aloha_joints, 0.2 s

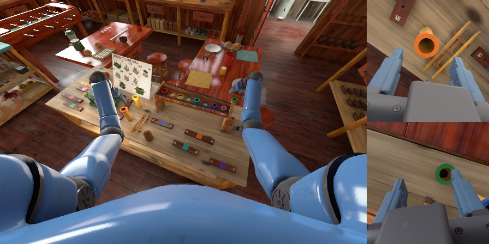R joints 17 47 56 11 -77 -22, 767 -380 1016, 47 5 -88, 9 -100 -1, 65. L joints 22 42 70 2 -103 -13, 656 436 1024, 17 3 -99, 14 -99 0, 69. Torso joints 735. Base. Head 0 57. Camera 100 -1 1647, 54 0 -84, 0 -100 0
[0.379, 0.739, 1.227, 0.039, -1.797, -0.229, 0.73, 0.294, 0.814, 0.984, 0.195, -1.341, -0.383, 0.69, 0.735, 0.000, 0.000, 0.000, 0.001, 1.002]

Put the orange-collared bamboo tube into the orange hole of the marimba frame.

[0.379, 0.740, 1.237, 0.039, -1.806, -0.228, 0.73, 0.295, 0.814, 0.991, 0.195, -1.348, -0.382, 0.69, 0.710, 0.000, 0.000, 0.001, 0.000, 1.001]
